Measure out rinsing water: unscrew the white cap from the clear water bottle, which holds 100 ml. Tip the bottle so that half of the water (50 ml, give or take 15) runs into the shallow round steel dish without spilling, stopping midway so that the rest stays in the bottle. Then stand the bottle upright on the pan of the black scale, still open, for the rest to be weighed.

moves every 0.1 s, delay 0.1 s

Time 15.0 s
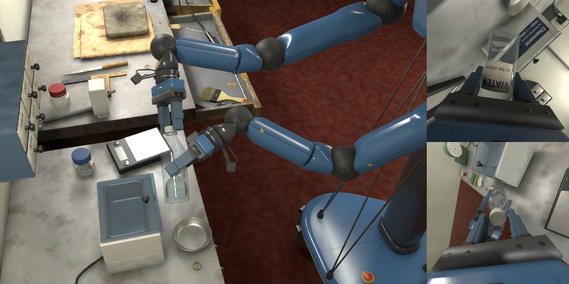C544 R467711471511561421436565541039e536694536 L465728448421536450503421439063e586734464

R500499500500500500492
hold
R501499500500500500492 L500499500499500500500
hold
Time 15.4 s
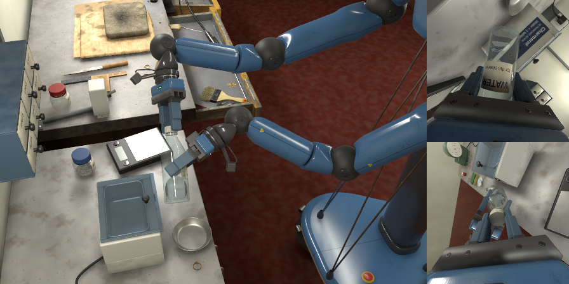C544 R467711471511561421436565541033e536693536 L465728448421536450503421439063e586734464

hold
hold
hold
R501499500500497504500
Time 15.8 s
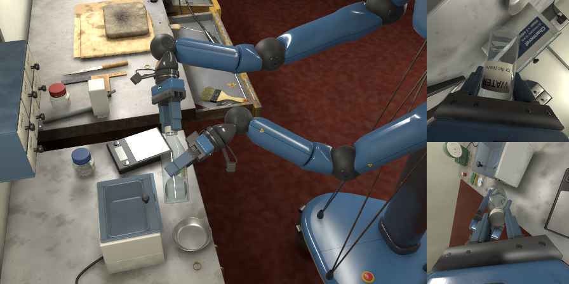C544 R467711471511561421436565541032e536694536 L465728448421535450503421439063e586734464

R501499500499494507500
R501500501499491511500
R501500501499487516500 L500500501500501497500
R501499500498483522500 L500500500500502496500
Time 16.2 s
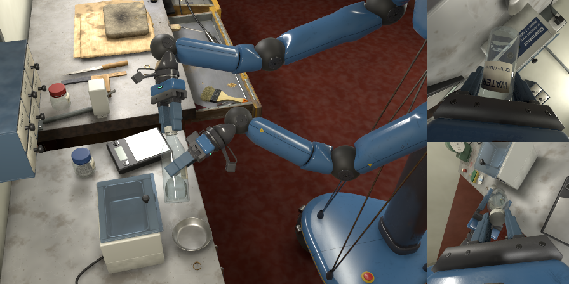C544 R467711471511561421426558534032e536694536 L465728448421534448506421440063e586734464

R501499500497479527500 L500500500
R501499500496474533500
R501499500495470538500
R501499500495467541500
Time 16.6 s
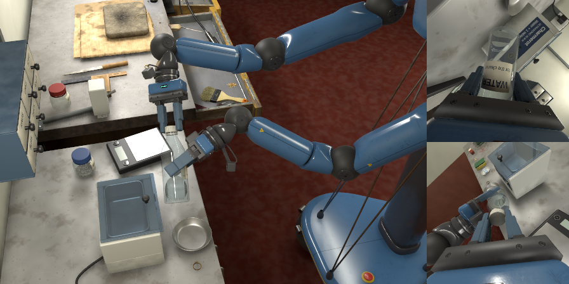C544 R467711471510561422402520503032e536694536 L465728448421536450502421439063e585734464

R501499500494465543500
R502499500494464545500
R502498500494464545500
R502499500494464545500
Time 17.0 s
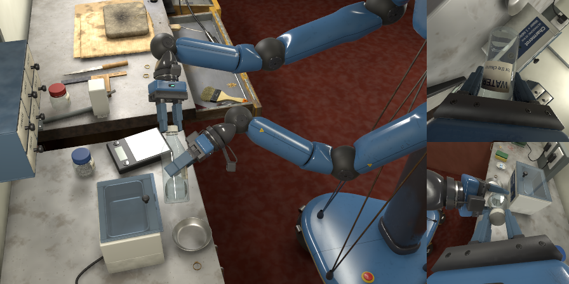C544 R467711471510561422422456455032e536694536 L465728448421536450502421439063e585734464

R502499500494463545500
R502499501494463544500
R503499501494463544500
R503499501494463544500
